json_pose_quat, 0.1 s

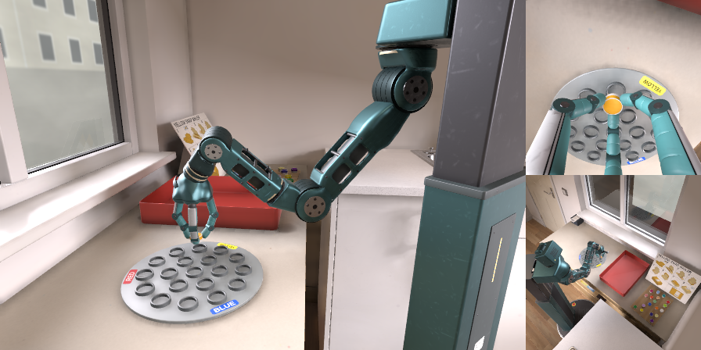R 313 440 873, 0 0 -100, -86 -52 1, 25, tips 0 -22 152, 17 10 152, -17 10 152. Base. Camera -394 735 1239, 79 -55 -27, -58 -82 -1
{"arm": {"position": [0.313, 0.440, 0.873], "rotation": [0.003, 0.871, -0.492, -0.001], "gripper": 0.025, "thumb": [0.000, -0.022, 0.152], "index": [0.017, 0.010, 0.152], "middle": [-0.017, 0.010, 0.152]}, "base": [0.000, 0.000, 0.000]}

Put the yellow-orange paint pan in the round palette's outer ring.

{"arm": {"position": [0.314, 0.437, 0.872], "gripper": 0.010, "thumb": [0.000, -0.012, 0.148], "index": [0.005, 0.001, 0.145], "middle": [-0.005, 0.002, 0.145]}}
